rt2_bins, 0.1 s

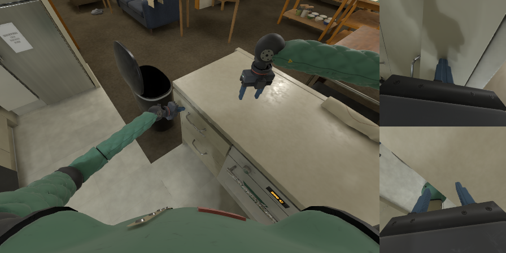R 622 -259 1102, 0 0 -100, 9 -100 0, 61. L 811 44 804, 54 -72 -43, 25 -34 90, 0. Base. Head 0 55. Camera 129 -2 1578, 57 0 -82, 0 -100 0

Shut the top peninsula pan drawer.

0 128 128 128 128 128 128 113 131 124 128 128 128 128 254 128 128 128 128 128
